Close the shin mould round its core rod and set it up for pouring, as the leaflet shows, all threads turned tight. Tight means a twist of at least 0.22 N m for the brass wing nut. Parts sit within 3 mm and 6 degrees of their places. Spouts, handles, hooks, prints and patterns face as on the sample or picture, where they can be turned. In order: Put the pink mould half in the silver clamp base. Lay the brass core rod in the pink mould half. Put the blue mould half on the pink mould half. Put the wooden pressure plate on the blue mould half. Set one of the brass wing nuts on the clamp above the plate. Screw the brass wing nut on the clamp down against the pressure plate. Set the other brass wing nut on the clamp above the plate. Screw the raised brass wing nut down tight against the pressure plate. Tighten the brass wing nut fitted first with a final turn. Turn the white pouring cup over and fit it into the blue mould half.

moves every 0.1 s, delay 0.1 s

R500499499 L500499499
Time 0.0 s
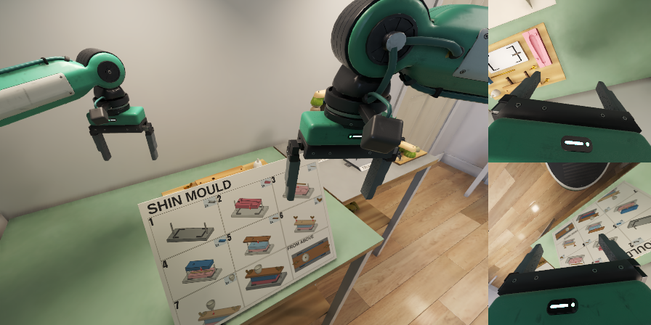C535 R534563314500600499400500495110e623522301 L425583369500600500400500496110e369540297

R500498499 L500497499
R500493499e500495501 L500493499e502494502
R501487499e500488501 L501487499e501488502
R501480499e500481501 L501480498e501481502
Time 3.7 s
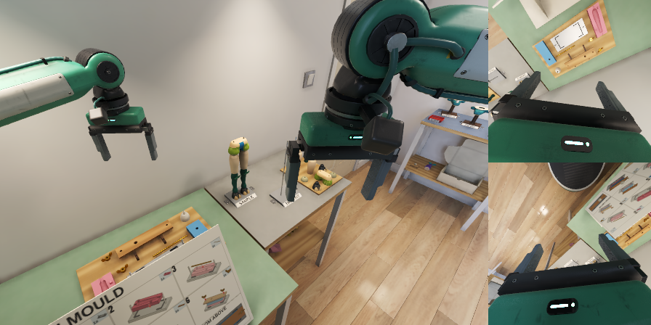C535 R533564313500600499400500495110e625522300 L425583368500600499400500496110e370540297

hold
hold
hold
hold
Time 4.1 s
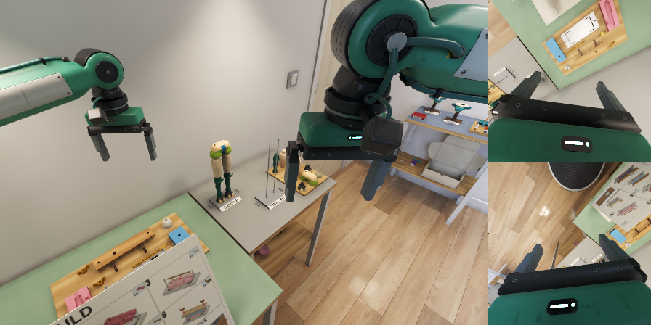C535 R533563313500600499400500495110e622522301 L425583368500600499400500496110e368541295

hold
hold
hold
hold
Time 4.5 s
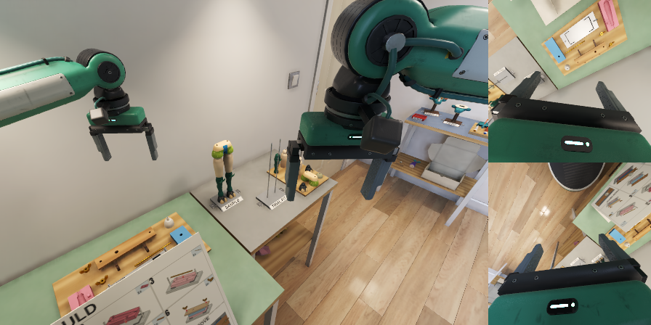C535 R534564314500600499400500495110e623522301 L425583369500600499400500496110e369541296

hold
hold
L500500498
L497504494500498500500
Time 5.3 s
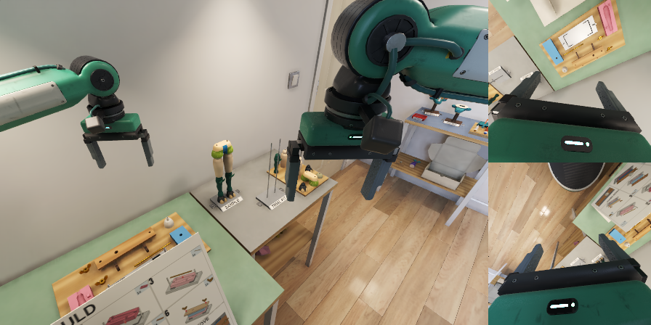C535 R534563313500600499400500495110e623522301 L422587363500600499401500489110e364543292

L471537455500483500463
L472539455500483500500e470518457
L473538456500483500500e474517457
L473539455499483500500e476519455
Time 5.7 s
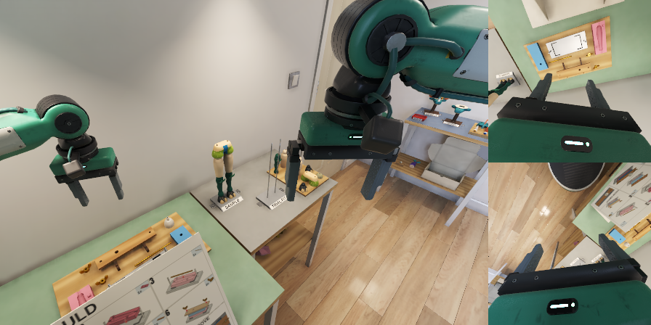C535 R534563314500600499400500495110e624522301 L411602346500600500406500466068e351551275

L472539455499483500500e478519452
L472540456500483500500e482518452
L473540457500483500500e486516453
L477542462500485500500
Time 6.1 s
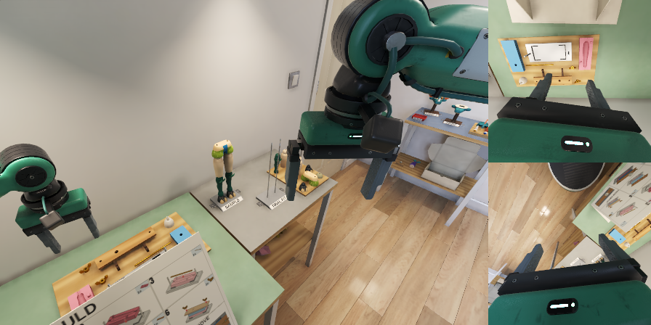C535 R534563314500600499400500495110e624522301 L398621325500600500419500441068e341560250

L482544469500489500500
L489545481500493500500
L495545491
L499546497500499500500
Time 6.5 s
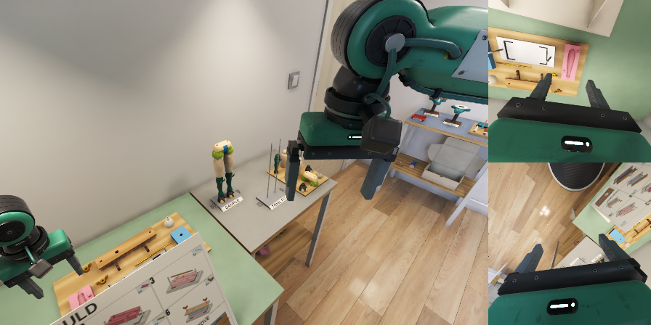C535 R534563314500600499400500495110e624523302 L391637315500600500428500431068e339564241

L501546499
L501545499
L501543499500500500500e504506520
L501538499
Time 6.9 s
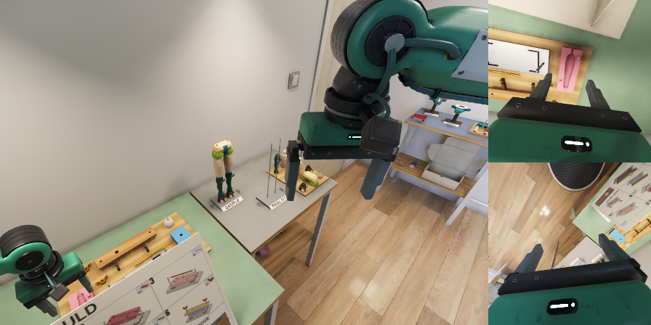C535 R534564314500600499400500495110e624522302 L391657314500600500429500430068e340567245

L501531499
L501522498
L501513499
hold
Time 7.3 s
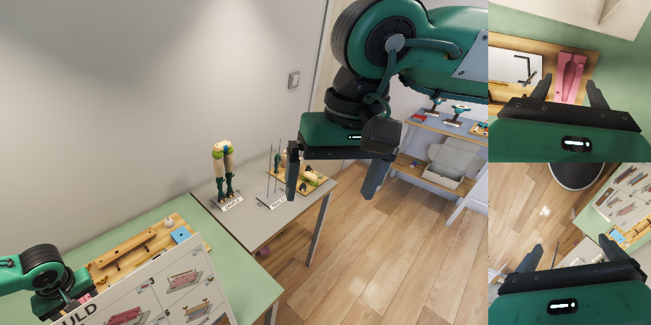C535 R534564314500600499400500495110e624522301 L391671314500600499429499430068e341570251

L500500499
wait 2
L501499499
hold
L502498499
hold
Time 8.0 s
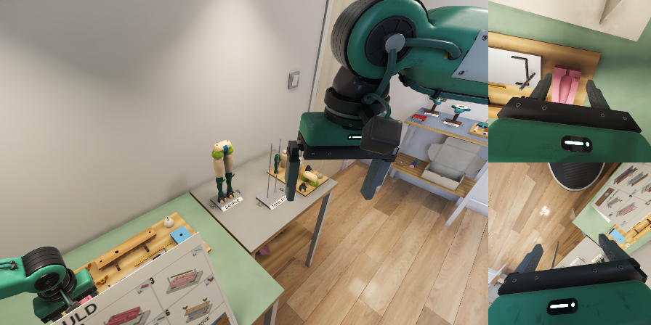C535 R534564314500600499400500495110e624522302 L391673314500600500429500430068e342570252

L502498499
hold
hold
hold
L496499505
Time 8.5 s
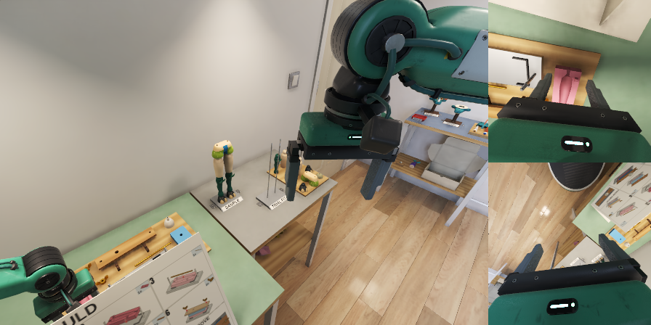C535 R534564314500600499400500495110e624522302 L391672314500600500429500430068e342570252

L492500511
L491500514
L492501513
L495500508
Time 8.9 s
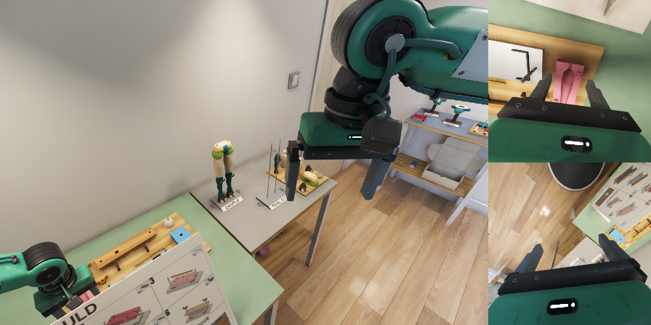C535 R534564314500600499400500495110e624522302 L389673318500600500429500430068e342570253

hold
hold
hold
L500505499501499501500
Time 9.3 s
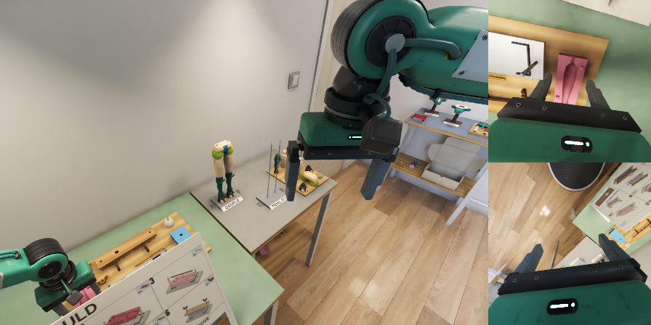C535 R534564314500600499400500495110e624522302 L387673320500600500429500430068e342570254

L500511500
L500514500
L501512499
L501510499e503501509
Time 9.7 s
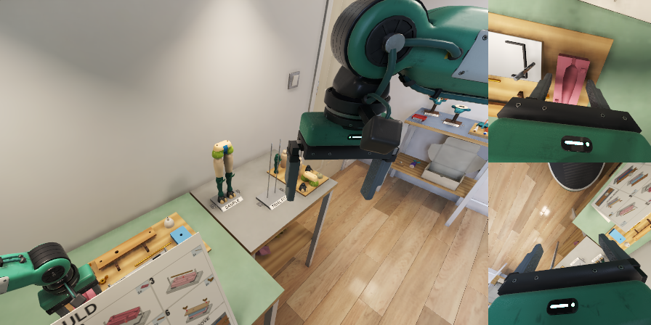C535 R534564314500600499400500495110e624522302 L387678320499600500429500429068e343572256

L501507499
L501504499
hold
hold
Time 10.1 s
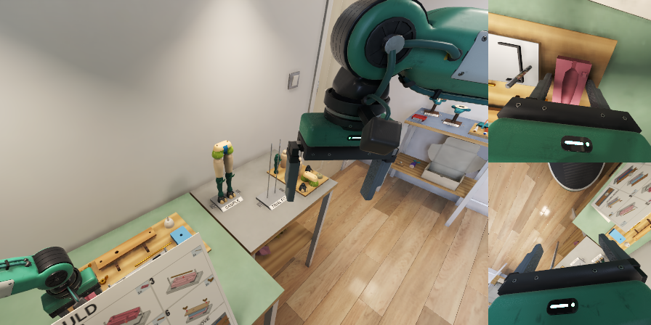C535 R534564314500600499400500495110e624523302 L387681320499600500429500429068e343572258

L500498499500500500477
hold
hold
L501499500
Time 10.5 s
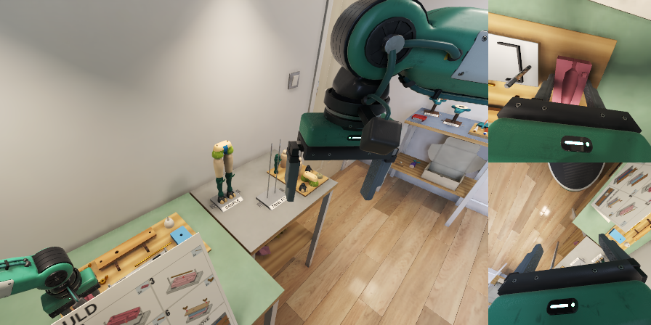C535 R534564314500600499400500495110e624523302 L387681320499600500429499429056e343572258

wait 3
L501493499
L501485499
L501472500500501500500
L503460500500504500500
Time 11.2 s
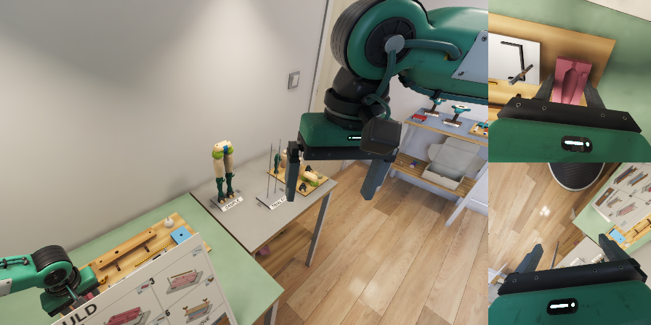C535 R534564314500600499400500495110e624523301 L387677320499600500429500430056e343571255

L507455504501510500500
L512458507501518500500
L518469512501528500500
L523480515502536499500e505494519
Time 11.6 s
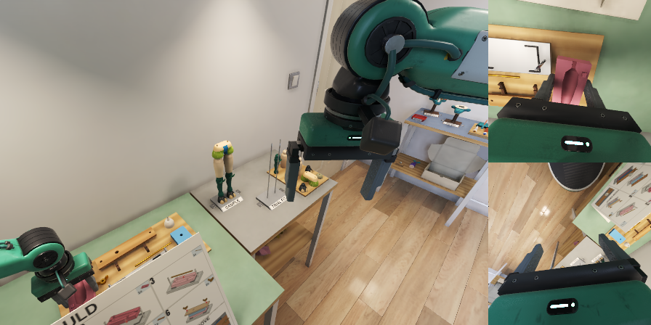C535 R534564314500600499400500495110e624523302 L389662322500600501420500440056e342568252

L525491517502540499500
L525496517502540499500
L526498516501541498500
L526498516501541498500
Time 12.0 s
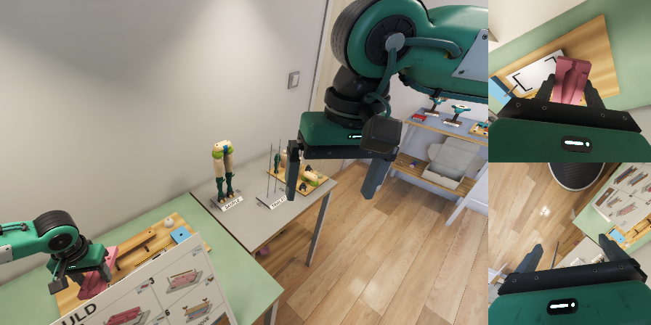C535 R534563314500600499400500495110e624522301 L399657329502600502400503491056e344566261

L526498516501541498500e513498530
L525499515501539497500
L521502514501534498500
L517508510500527498500
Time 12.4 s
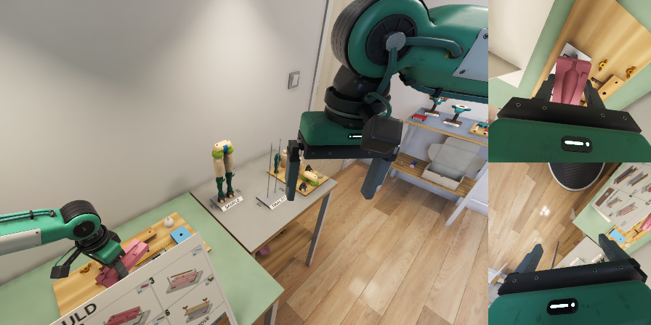C535 R534563314500600499400500495110e624522301 L409657336507600500412506547056e349566272

L511516506500517499500
L506524502500509499500
L502527500501504500500e507510510
L501526499e508509511
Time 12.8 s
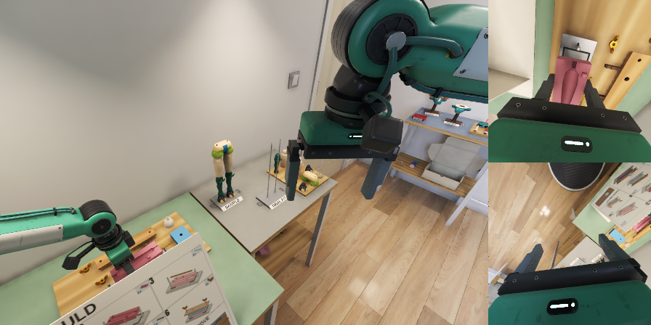C535 R534563314500600499400500495110e623522301 L414664339509600497429508570056e353569279

L500519499
L500512499
L500504500
hold
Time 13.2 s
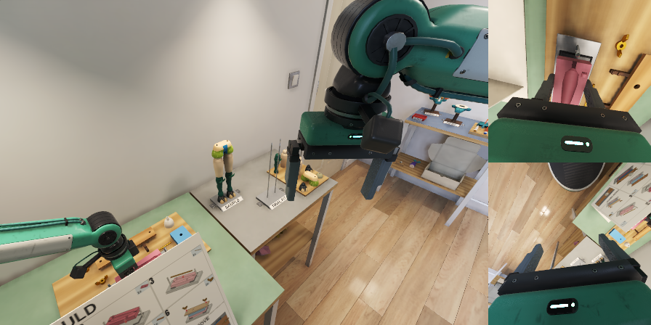C535 R534563314500600499400500495110e624522301 L414673339508600498430508571056e354572281

hold
hold
L501500499500500499500
L501502499499500499500
L500503498
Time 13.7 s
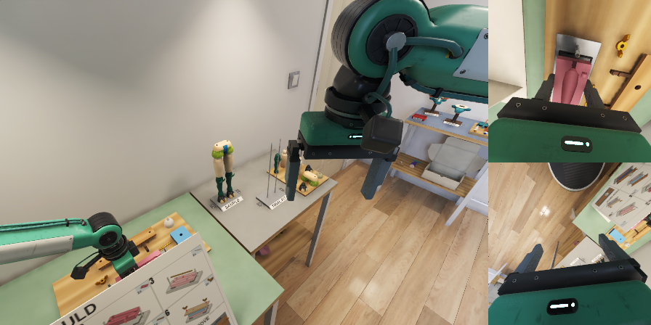C535 R534563314500600499400500495110e624522301 L414673339509600498430508571056e354572281

L500503499
L499502498
L499500498
L499499498499500501500
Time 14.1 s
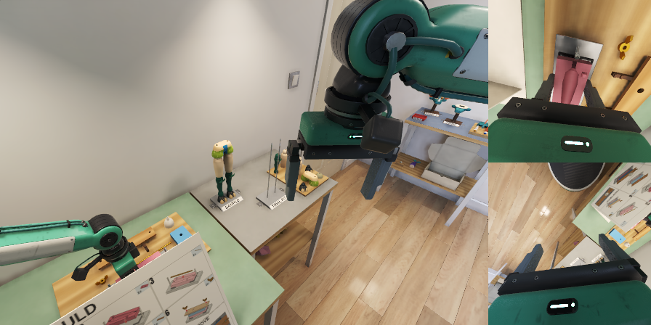C535 R534563314500600499400500495110e624522301 L414675339509600497430509571056e355573281

L500500499497501503500
L500500500498500503500
L499500501500500502500
L500500501504500503500
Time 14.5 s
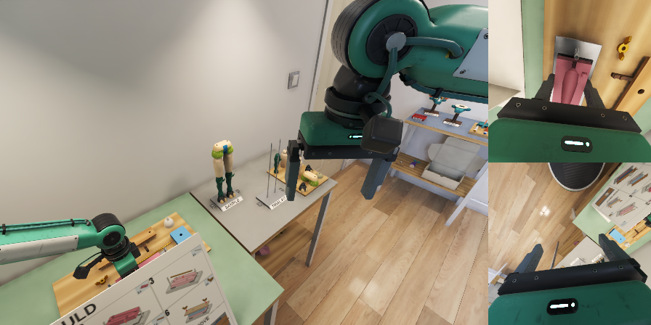C535 R534563314500600499400500495110e623522301 L413676339506600494430509571056e356573283

L501502500506500505500
L502502499505500504500
L502501498502500502500
hold
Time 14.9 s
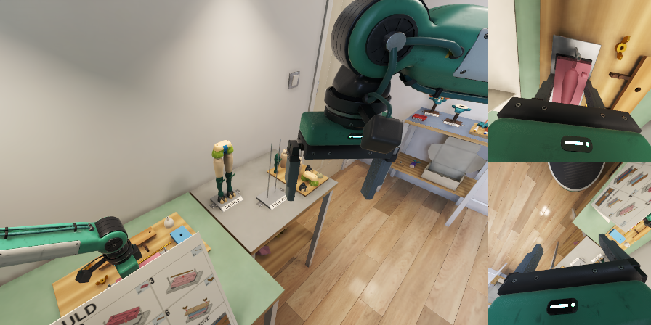C535 R534563314500600499400500495110e624522301 L413677339501600500429501571056e356574284

hold
L501500499500500500510
hold
hold
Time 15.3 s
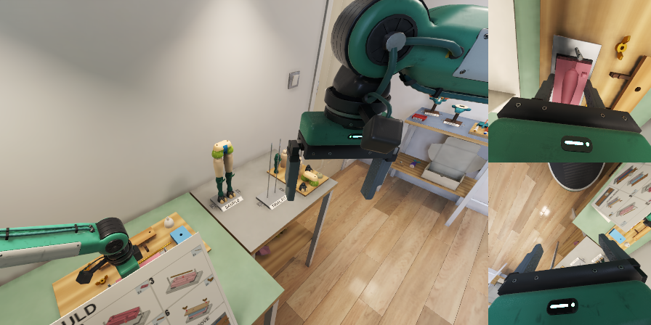C535 R534563314500600499400500495110e624522301 L414677339500600500429500571064e357574284

hold
L500498499
L500493499
L500487499
L501482499
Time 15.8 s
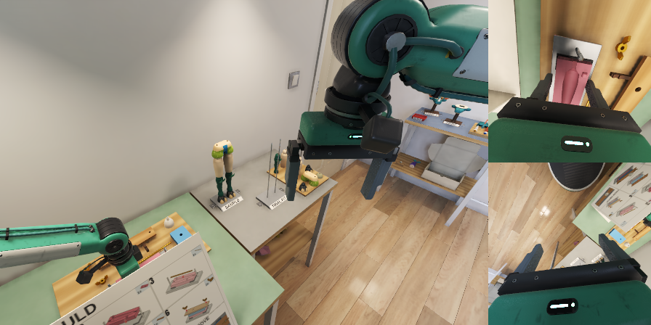C535 R534563314500600499400500495110e624522301 L414677339500600500429500571066e356573284

L501481500
L500486506
L499494514500500500460
L498498526500501500460e513499518
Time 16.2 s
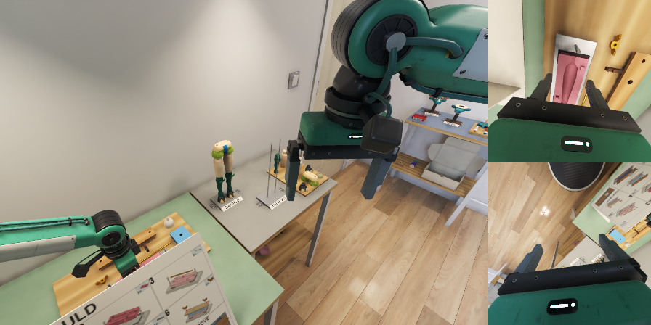C535 R534563314500600499400500495110e624522301 L414670340500600500429500571066e355571283

L498499536500501500460
L498498539500501501500
L498499532
L499500521500500500468
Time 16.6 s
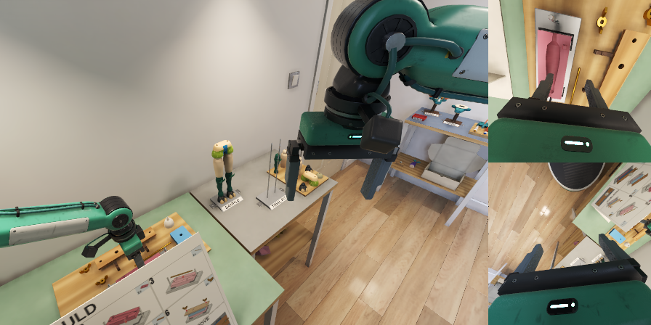C535 R534563314500600499400500495110e624522301 L412670353500600499430501572052e360571290

L499503510500500500500
L499509503
L500514500
L501514499
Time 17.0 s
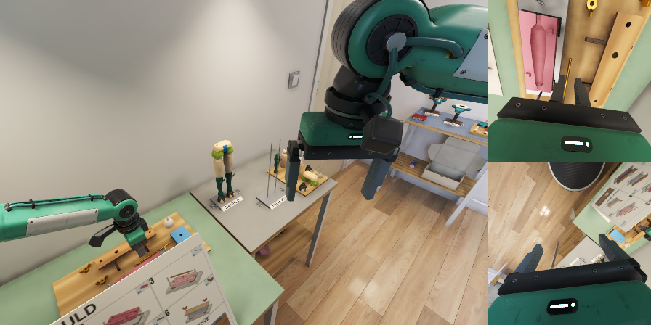C535 R534563314500600499400500495110e624522301 L412672359500600499430501572020e364573294

L501510499e505502505
L500504500e503500503
L500500500
hold
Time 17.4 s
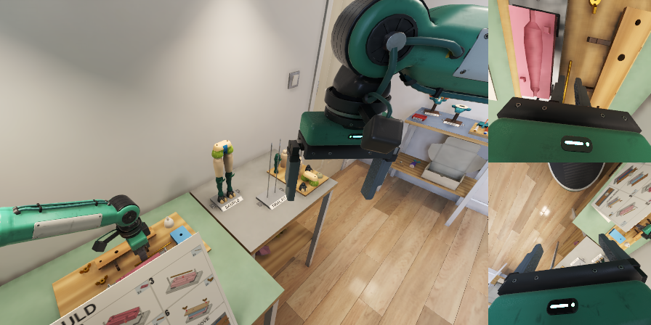C535 R534563314500600499400500495110e623522301 L412677360500600499430501572020e365575295

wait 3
L500499499
hold
hold
L502502501501500500500
L503504503
L503507503
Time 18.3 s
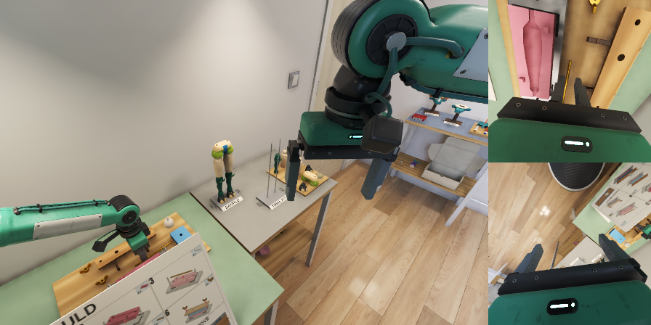C535 R534563314500600499400500495110e624522301 L412677360500600499430500572020e365575295

L502508501
L501507499
L500505499
L500503499
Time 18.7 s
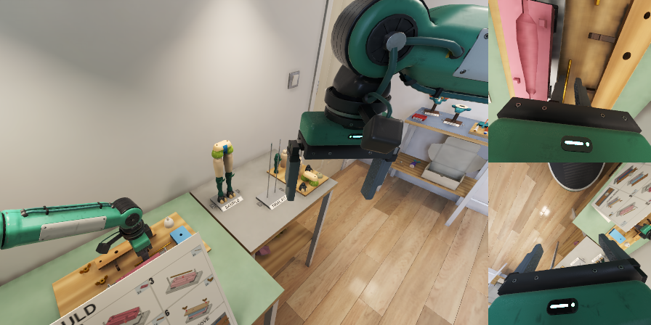C535 R534563314500600499400500495110e623522301 L412680361500600500430500572020e366577296

hold
hold
L501498499500500500480
hold
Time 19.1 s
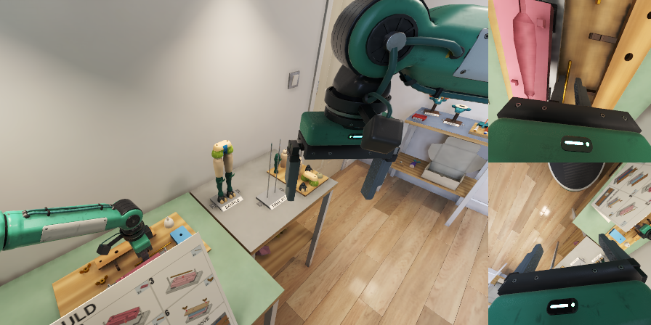C535 R534563314500600499400500495110e624522301 L412681361500600500430500572020e367577296

L500499499
hold
hold
hold
L500493499
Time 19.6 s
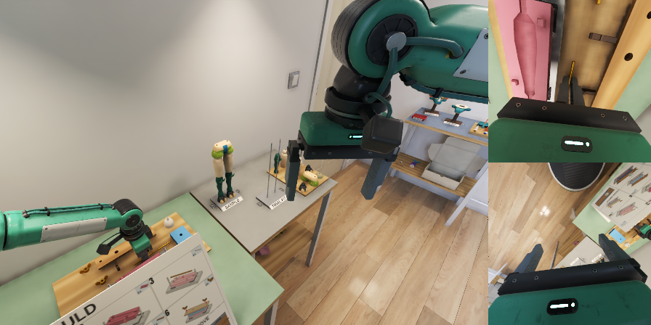C535 R534563314500600499400500495110e623522301 L412681361500600500430500572005e367577296

L500485497
L501472491
L501462482e486479488
L500457469
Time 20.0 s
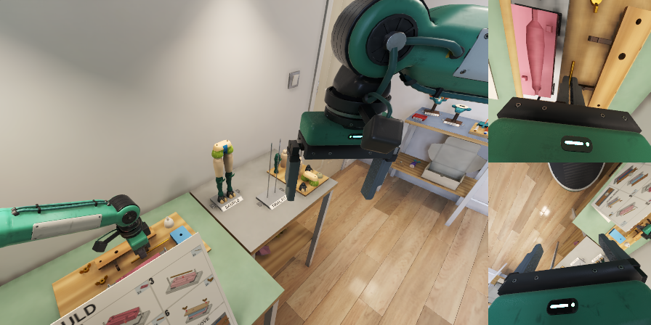C535 R534563313500600499400500495110e624522301 L412674358500600500430500572005e364575294

L501460459
L501472458
L501485464
L501502476
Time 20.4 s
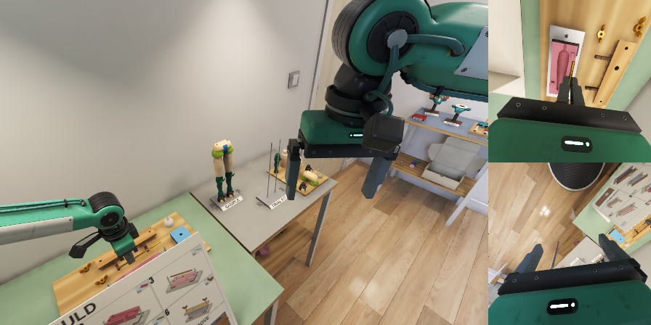C535 R534563314500600499400500495110e624522301 L413659344500600500430500572005e355566284

L501514487
L501522495e504506506
L500524498
L500519499
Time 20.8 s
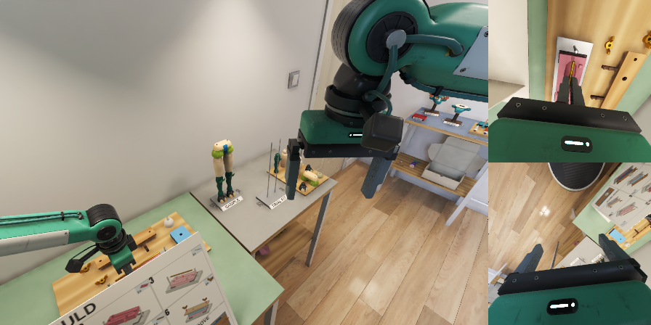C535 R534563314500600499400500495110e624522301 L413666339500600500430500572005e354568281

L501512499
L501505499
hold
hold
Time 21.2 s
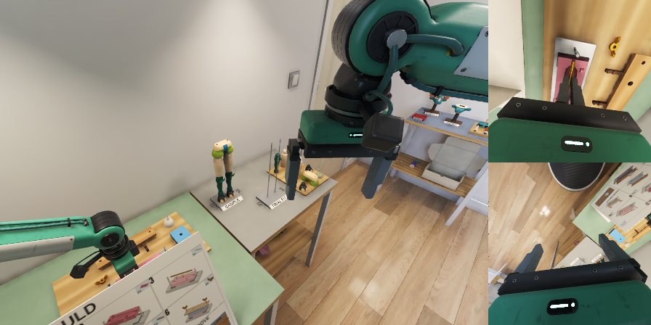C535 R534563314500600499400500495110e623522301 L413671339500600500430500572005e355570283

hold
L500500499501499500500
L500502499
L500504499
L501504499
L501503499
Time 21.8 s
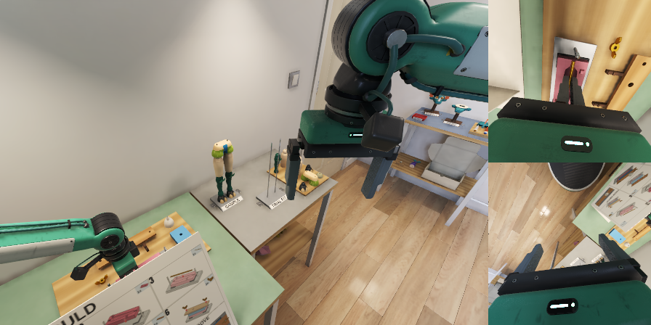C535 R534563314500600499400500495110e624522301 L413672339500600501430500571005e355571282

hold
L500499499
hold
L500499499500500500510
hold
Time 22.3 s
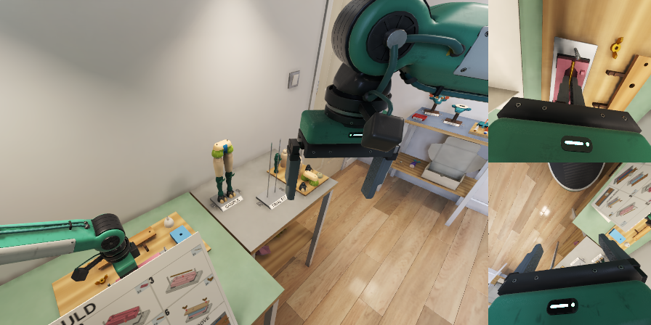C535 R534563314500600499400500495110e624522301 L413673339500600501430500571005e355571283

hold
hold
L501498499
L502492500500502500500
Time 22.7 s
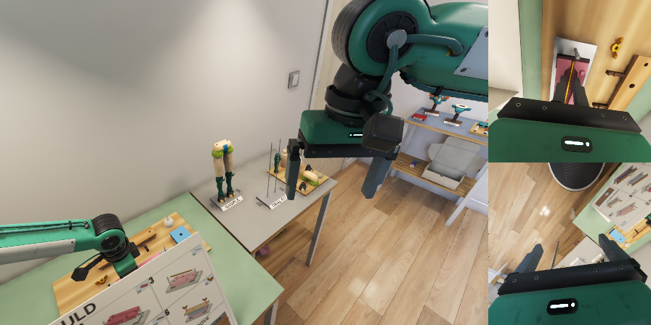C535 R534563314500600499400500495110e624522301 L413673339500600500430500571015e355571283

L503485503500504500500
L508474510500511500500
L514467517500520500540
L520470526500530501540e516485523
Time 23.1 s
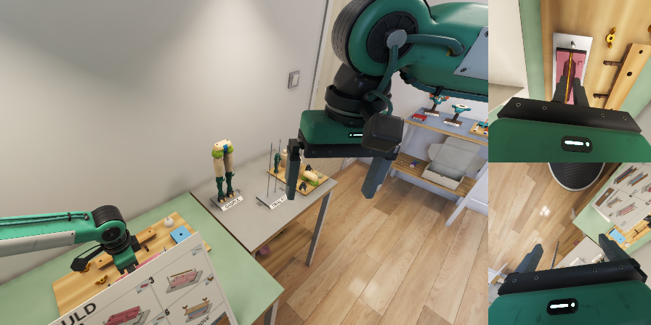C535 R534563314500600499400500495110e624522301 L415665342500600500438500579015e355569283

L525479532500537501540
L528489536500541501522
L528496536500541500500
L528499535500542500500e533503532
